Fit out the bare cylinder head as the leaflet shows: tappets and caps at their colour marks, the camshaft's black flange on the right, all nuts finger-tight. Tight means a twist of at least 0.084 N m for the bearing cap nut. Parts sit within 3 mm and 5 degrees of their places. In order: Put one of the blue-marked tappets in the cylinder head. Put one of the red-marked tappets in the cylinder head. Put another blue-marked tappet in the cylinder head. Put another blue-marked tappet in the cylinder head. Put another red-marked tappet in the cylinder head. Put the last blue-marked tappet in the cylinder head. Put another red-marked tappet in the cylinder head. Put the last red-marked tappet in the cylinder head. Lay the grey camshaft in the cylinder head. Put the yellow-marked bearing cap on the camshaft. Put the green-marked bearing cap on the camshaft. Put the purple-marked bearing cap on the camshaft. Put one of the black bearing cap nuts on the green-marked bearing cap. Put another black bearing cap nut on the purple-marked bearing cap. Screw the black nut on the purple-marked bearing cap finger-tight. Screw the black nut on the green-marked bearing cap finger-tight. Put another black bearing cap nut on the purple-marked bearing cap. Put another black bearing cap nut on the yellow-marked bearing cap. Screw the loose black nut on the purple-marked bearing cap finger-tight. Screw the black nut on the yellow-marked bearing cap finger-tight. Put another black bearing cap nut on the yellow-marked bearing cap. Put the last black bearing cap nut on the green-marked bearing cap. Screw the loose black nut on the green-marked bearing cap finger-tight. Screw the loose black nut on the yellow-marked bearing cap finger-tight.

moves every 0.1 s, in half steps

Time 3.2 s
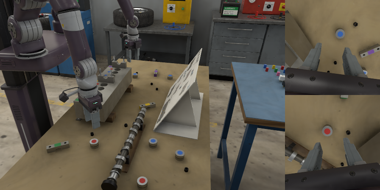C530 R453633423500600501437500577050e431509439 L486627578499600499578501563050e452506575

R503552474498478499500 L514592537501526496500
R501544483498482499500 L510576529501522498500
R499534492498488499500 L507556521501516498500
R500518497 L503532510
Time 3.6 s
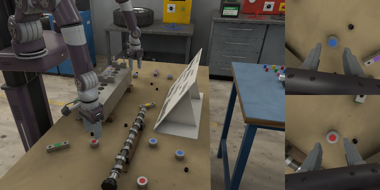C530 R453642419500600500428500570050e434518434 L488642583499600500586501551050e459520580

R498506499 L499512504
L499500502
hold
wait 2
R498498503 L499498502
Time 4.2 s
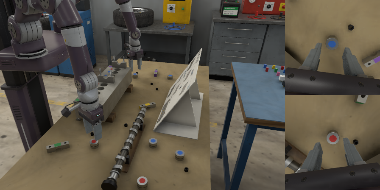C530 R453642419501600500428501570050e434519434 L489643583500600500586500551050e459522580

R498496503
hold
hold
hold
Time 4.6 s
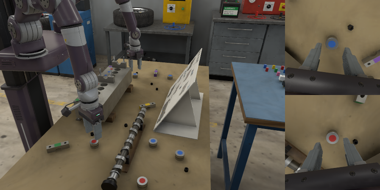C530 R453642419501600500428501570050e434519434 L489643583500600500586500551050e459522580

R496518499 L496518502
R494538498497500500500 L493536502
R496546499 L493542502
R497540500 L499538502
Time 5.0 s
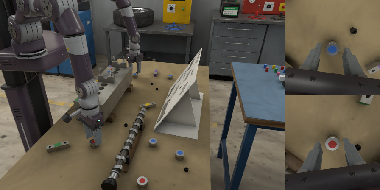C530 R452649419500600499428501570050e436524433 L488649583499600500586500551050e461527581

R497522500 L497522500
L497506500
hold
hold
